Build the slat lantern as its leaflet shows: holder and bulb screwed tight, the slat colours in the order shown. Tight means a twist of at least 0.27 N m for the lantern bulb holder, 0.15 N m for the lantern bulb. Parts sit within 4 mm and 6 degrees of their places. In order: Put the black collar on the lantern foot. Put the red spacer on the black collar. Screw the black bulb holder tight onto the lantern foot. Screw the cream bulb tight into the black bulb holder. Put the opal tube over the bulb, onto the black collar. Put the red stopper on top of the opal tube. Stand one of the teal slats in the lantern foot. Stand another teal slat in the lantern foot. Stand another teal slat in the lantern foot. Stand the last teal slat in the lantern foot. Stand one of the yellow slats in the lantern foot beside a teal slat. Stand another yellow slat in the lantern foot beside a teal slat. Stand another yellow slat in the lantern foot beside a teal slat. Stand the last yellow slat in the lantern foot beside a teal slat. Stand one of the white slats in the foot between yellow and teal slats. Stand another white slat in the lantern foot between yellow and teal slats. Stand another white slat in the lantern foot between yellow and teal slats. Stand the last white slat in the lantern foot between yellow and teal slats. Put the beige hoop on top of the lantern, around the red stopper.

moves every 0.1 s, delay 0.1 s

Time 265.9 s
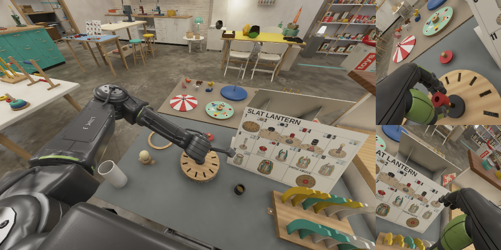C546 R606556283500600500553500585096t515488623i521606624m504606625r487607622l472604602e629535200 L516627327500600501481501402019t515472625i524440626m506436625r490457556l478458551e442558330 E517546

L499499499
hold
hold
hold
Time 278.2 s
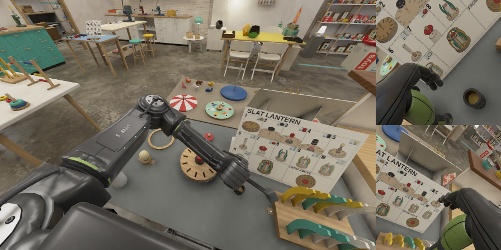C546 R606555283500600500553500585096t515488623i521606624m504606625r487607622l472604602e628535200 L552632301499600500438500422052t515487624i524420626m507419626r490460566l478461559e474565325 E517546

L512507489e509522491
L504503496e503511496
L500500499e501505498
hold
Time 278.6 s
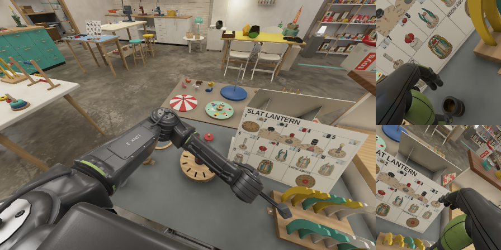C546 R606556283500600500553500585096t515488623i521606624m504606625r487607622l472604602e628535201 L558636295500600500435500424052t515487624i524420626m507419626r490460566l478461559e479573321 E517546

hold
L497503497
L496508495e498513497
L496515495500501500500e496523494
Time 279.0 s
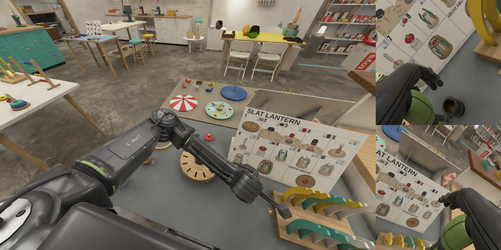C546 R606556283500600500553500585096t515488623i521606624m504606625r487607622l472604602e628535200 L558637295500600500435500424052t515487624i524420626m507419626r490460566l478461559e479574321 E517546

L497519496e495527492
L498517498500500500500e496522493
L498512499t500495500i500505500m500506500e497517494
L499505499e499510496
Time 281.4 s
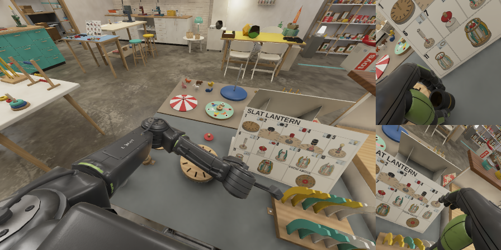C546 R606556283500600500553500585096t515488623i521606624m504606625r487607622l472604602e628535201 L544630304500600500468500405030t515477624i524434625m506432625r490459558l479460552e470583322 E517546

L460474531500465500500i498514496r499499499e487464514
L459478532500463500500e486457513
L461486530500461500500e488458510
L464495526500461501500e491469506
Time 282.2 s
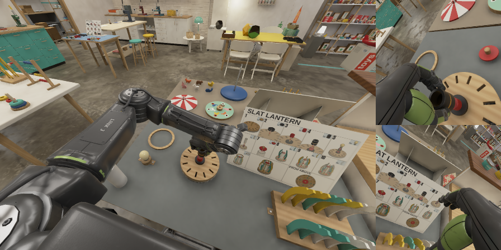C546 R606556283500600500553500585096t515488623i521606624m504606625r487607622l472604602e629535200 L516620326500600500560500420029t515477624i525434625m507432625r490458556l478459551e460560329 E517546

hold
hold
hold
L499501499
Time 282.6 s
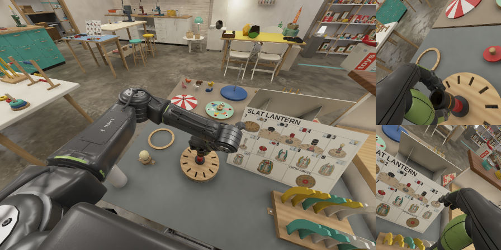C546 R606556283500600500553500585096t515488623i521606624m504606625r487607622l472604602e629535200 L515620326500600500563500422029t515477624i525434625m507432625r490458556l479459551e460560329 E517546

L499502499e502496500
L499503500e504490500
L499503500e503492500
L498503499e502494500
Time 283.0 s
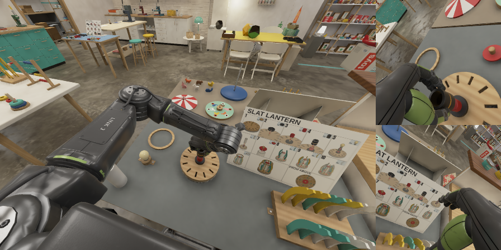C546 R606555283500600500553500585096t515488623i521606624m504606625r487607622l472604602e628535200 L516622326500600500563500422029t515477624i525434625m507432625r490458556l479459551e461557329 E517546

L498503499e502493500
L499503500e503493500
L499503500e505494499
L499502499
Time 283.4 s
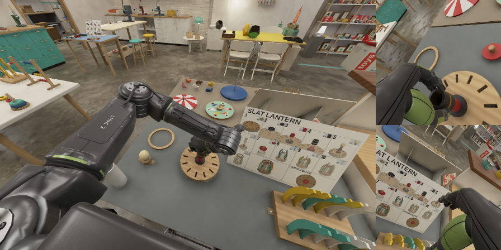C546 R606555283500600500553500585096t515488623i521606624m504606625r487607622l472604602e628534200 L516623326500600500563500422029t515477624i525434625m507432625r490458556l478459551e462555329 E517546

L499501499
L498502500
L498502500
L499502499
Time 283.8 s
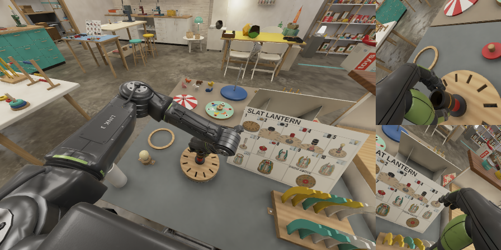C546 R606555283500600500553500585096t515488623i521606624m504606625r487607622l472604602e628535200 L515625326500600500563500422029t515477624i525434625m507432625r490458556l478459551e462555329 E517546

L499502499
L499502499
L499502500
L499502499
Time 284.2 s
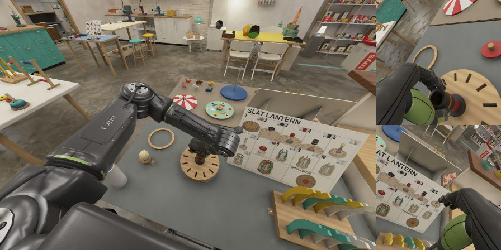C546 R606555283500600500553500585096t515488623i521606624m504606625r487607622l472604602e628535200 L515626326500600500563500422029t515477624i525434625m507432625r490458556l479459551e462556329 E517546

L499499499
hold
hold
hold
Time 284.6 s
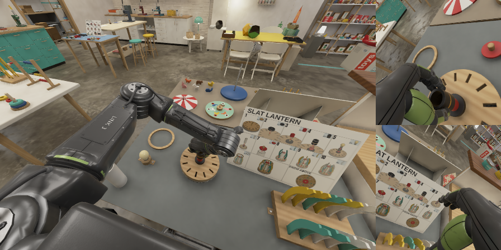C546 R606555283500600500553500585096t515488623i521606624m504606625r487607622l472604602e628535200 L516626326500600500563500422029t515477624i525434625m507432625r490458556l478459551e462556329 E517546

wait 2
L499499499500501500500
L499499500500510500500t503472491i497515495m499514495r500499499l500499500
L499500500500522500500
L499500500500534500500
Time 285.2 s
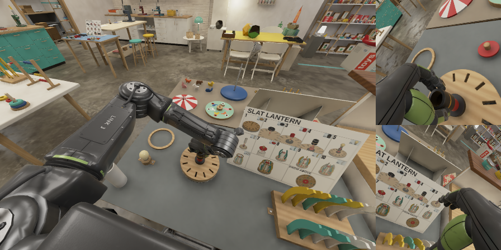C546 R606555283500600500553500585096t515488623i521606624m504606625r487607622l472604602e628535200 L516626326500600500554500416029t515477624i524434625m506432625r490458556l478459551e461555329 E517546

L499500500500543500500
L499501500500547500500
L500500500500548500500t502475493i497513496m500512496
L500500500500548500500t502472491i497514495m500513495
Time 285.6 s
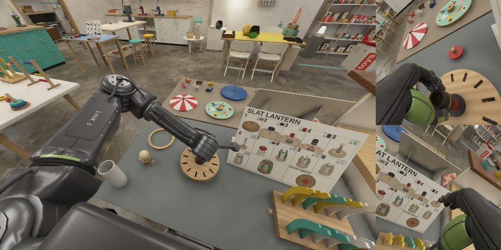C546 R606555283500600500553500585096t515488623i521606624m504606625r487607622l472604602e629535201 L516626326500600500493500400029t516477624i524434625m506433625r490457556l478458551e450550330 E517546

L500500500500548500500
L500500500500547500500i498514496m500512496
L500500500500547499500
L499500499500548499500
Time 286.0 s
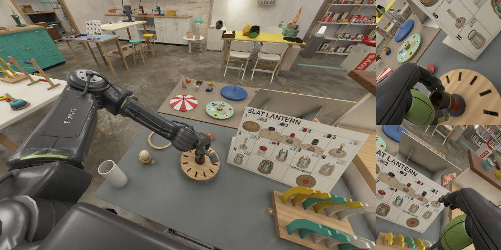C546 R606555283500600500553500585096t515488623i521606624m504606625r487607622l472604602e629535201 L517626326499600500429499430029t516478624i523434625m505433625r490457556l478458551e433546328 E517546

L500500499499548499500
L501501499499545499500
L501499501500528499500
L501498502501510499500
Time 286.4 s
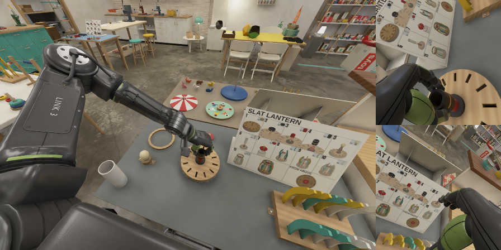C546 R606555283500600500553500585096t515488623i521606624m504606625r487607622l472604602e629535200 L517626325499600500401499490029t517478624i523434625m505433625r490457556l478458551e432532325 E517546

Lt499471491
hold
hold
L500499502500503500500e500503501
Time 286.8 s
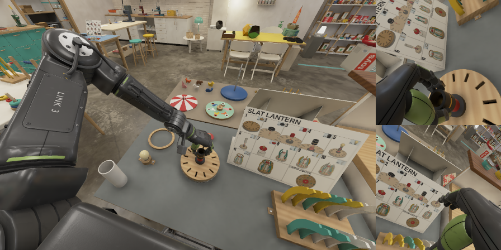C546 R606555283500600500553500585096t515488623i521606624m504606625r487607622l472604602e629535201 L516626325500600500400500494029t517478624i523434625m505434625r490457556l478458551e437525324 E517546

L501499502500507500500e496507502
L502500502500508500500t497472491m501511496
L501500502500509500500
L501500503500509500500
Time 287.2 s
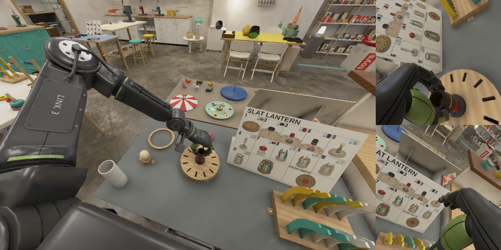C546 R606555283500600500553500585096t515488623i521606624m504606625r487607622l472604602e629535201 L516627326499600500400499504029t517479624i523434625m506434625r490457556l478458551e435529325 E517546

L501500503500512500500
L501501502500522500500e484549504
L500501502499532500500e487558503
Re500501500 L500501502499539500500e504551503
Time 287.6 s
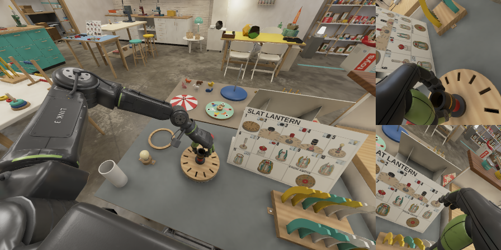C546 R606555283500600500553499585096t515488623i521606624m504606625r487607622l472604602e629535201 L517627326499600501405499531029t517479624i523434625m507434625r490457556l478458551e427544327 E517546

L500501501500546500500
L500501501500552500500t496471491i499513496
L500501501500555501500e548510508
L500501500500555501500
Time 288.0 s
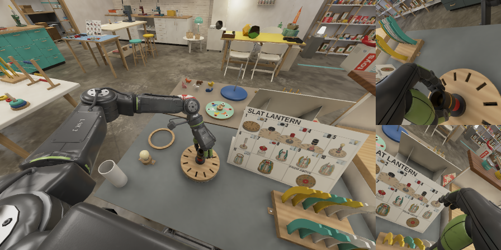C546 R606555283500600500553500585096t515488623i521606624m504606625r487607622l472604602e629535201 L516626325501600500448500585029t516478624i524434625m507433625r490457556l478458551e434560329 E517546

L500501500500555501500e553501503
L500501499500556501500e552495500
L500500499500556501500
L500500499500552501500e539493495
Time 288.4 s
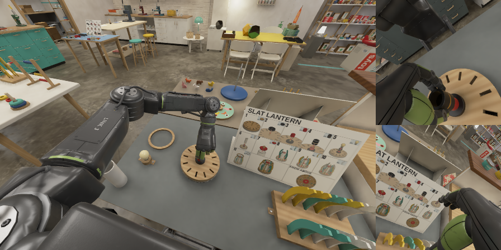C546 R606555283500600500553500585096t515488623i521606624m504606625r487607622l472604602e629535200 L515626325501600500528500596029t513477624i525434625m507432625r490457556l478458551e454559330 E517546

L500500498501542501500t501473491m499513495
L500500498501533501500
L500500498500529501500
L500500497500525501500t501482495i498509497m500509497
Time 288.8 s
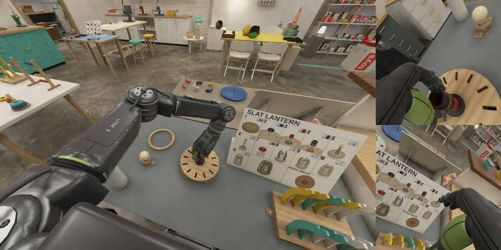C546 R606557283500600500553500585096t515488623i521606624m504606625r487607622l472604602e629536200 L515628326500600500577500564029t513477624i525434625m507432625r490457556l478458551e466558328 E517546

L500500497500515500500t500496499i500502499m500502499
Lt500501500i500498500m500498500
Lt499503500i500497500m500496500
Lt499506500i500492500m500493500r500500501l500500501
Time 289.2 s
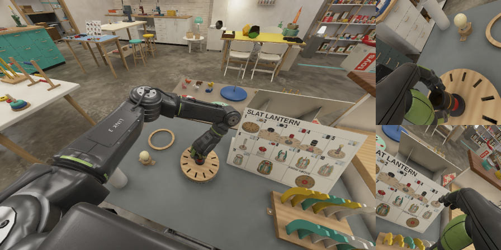C546 R606557283500600500553500585096t515488623i521606624m504606625r487607622l472604602e629536200 L515628326500600499587500549033t514479624i525432625m507430625r490457556l478458551e468558327 E517546

L499500498t500506500i499491500m500493500r500500503l501502503
Lt501502500m500496500r500501504l501503504
Li499498500r500502507l500501504
Lt501498500r500501504l500501502
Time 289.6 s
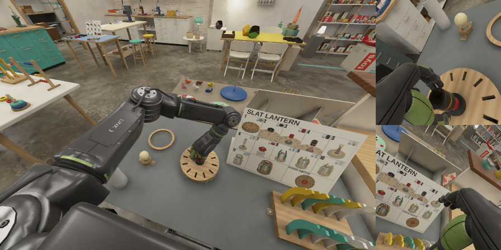C546 R606557283500600500553500585096t515488623i521606624m504606625r487607622l472604602e629536200 L515628325500600499587500549045t514483624i524423625m507424625r490459560l478461555e468558327 E517546

Lr500499503l500500502
L498498499r500500502
Ll501500502
L498499500
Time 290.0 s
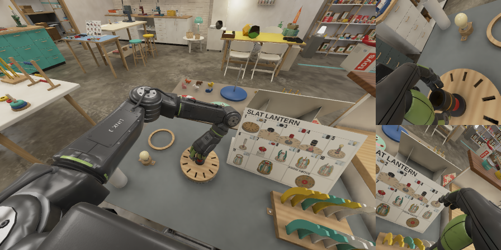C546 R606557283500600500553500585096t515488623i521606624m504606625r487607622l472604602e629536200 L515628325500600499587500549044t514482624i524424625m507424625r490459564l478461557e468558327 E517546

Lr500500502l500500502
Lr500500501l500500502
L499499499501492500500r500501501
L499499500501481500500
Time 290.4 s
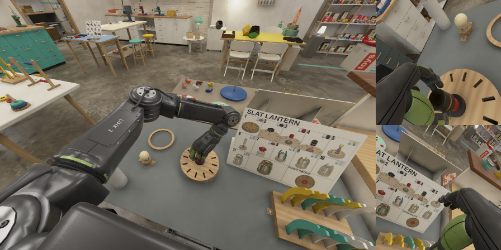C546 R606557283500600500553500585096t515488623i521606624m504606625r487607622l472604602e629536200 L515628325500600500586500550043t514482624i524424625m507424625r490459566l478461559e468558327 E517546

L499499501500467500500
L500499500500454500500e479506503
L500500499500448499500
L500499499500446499500e464503504
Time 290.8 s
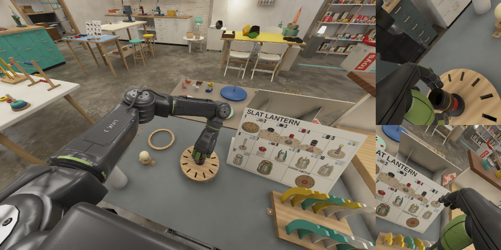C546 R606557283500600500553500585096t515488623i521606624m504606625r487607622l472604602e629536200 L515628326499600501547500588043t514482624i524424625m507424625r490460566l478461560e462561328 E517546

L500499499500446499500
L500499499500446499500
L500499499500446498500e452501497
L499498500500446498500
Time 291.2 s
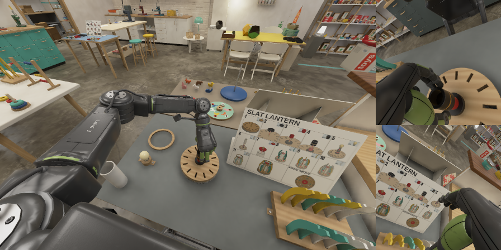C546 R606557283500600500553500585096t515488623i521606624m504606625r487607622l472604602e629536200 L516628325499600500468499595043t514482624i524424625m507424625r490460566l478461560e445562329 E517546

L499498501501447498500e455491492
L500499500501448498500e463483492
L500499499500456498500e476475495
L499498499500467498500
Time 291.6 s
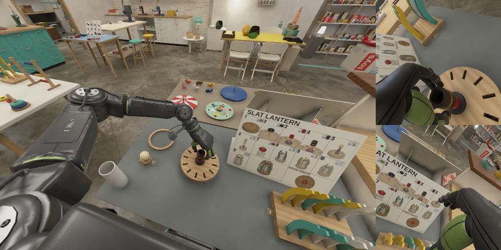C546 R606557283500600500553500585096t515488623i521606624m504606625r487607622l472604602e629536200 L516629326499600500410499544043t514482624i524424625m507424625r490460566l478461560e427558326 E517546

L499498500500474499500
L499499499500475499500
L499499499500476500500e505478500
L499499498500476500500
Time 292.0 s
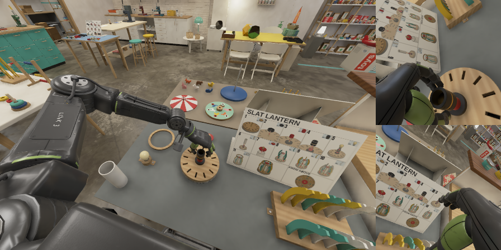C546 R606557283500600500553500585096t515488623i521606624m504606625r487607622l472604602e629536200 L516628326499600501400499505043t514482624i524424625m507424625r490460566l478461560e423549325 E517546

L499499498500476500500
L499500498499476499500
L499499500500475499500
L498500500500467500500e503523502
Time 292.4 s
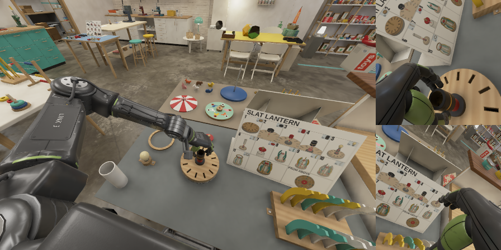C546 R606557283500600500553500585096t515488623i521606624m504606625r487607622l472604602e629537200 L516629326500600500405499469043t514482624i524424625m507424625r490460566l478461560e422550325 E517546

L498500500500457500500
L499499500501451500500e527523507
L500498500501447500500e541519509
L500499500501446500500
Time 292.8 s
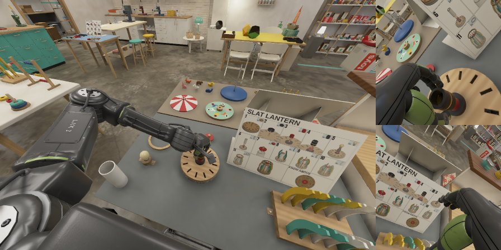C546 R606557283500600500553500585096t515488623i521606624m504606625r487607622l472604602e629536200 L516628327500600500443500418043t514482624i524424625m507424625r490460566l478461560e427560327 E517546

L499501500501446500500e551520505
L498499498500446500500e552512502
L498499498500446501500t501500500i500501500m500501500e553496501
L498499498500452501500i500505500m500505500e546485500
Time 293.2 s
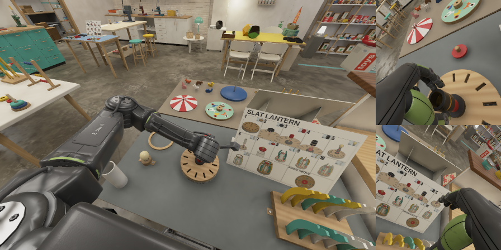C546 R606557283500600500553500585096t515488623i521606624m504606625r487607622l472604602e629536200 L516628327501600500530500405044t514483624i524424625m507424625r490460566l478461560e452566329 E517546

L498498499500463501500e534481499
L498499499500478501500i500504500m500505500e519488499
L498499499500491500500i500504500m500505500
Li500504500m500505500
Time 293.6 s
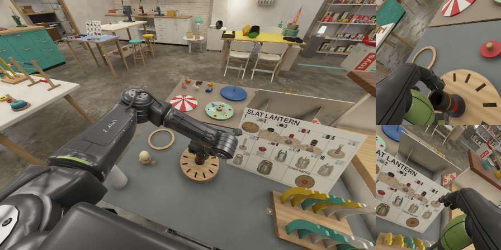C546 R606557283500600500553500585096t515488623i521606624m504606625r487607622l472604602e628536200 L515628326500600501562501421039t515483624i524429625m507429625r490460566l478461560e460561329 E517546

Li500504500m500505500
Li500504500m500505500
Li500504500m499500500
L500499499t500498500i500501500m499502499
Lt501487498i499505498m499506497r500500499l501500499
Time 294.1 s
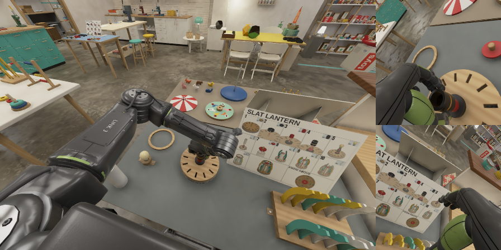C546 R606557283500600500553500585096t515488623i521606624m504606625r487607622l472604602e629536200 L515628326500600500562500422035t515483624i524433626m506433626r490460566l478461560e461561329 E517546

L500499499500500500500t502476495i498510496m500512495r500500497l501500497e499511499
Lt502472493i498513496m500514494e497520498
L499499499500505500500i498514496m500515494r500500497
L500499500500516500500m499516494r500500497l501500498
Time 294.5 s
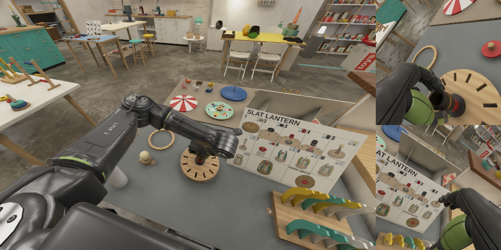C546 R606557283500600500553500585096t515488623i521606624m504606625r487607622l472604602e629536200 L515628326500600500562500421030t515479624i523433625m506434625r490460563l479461557e460565328 E517546

L501499500500530500500i498515496l501500498
L501500500500543500500t503473492m499515494r500500497l500500498
L501500500499552500500i499514496r500500497l500500498
L500500499499555500500e457480500
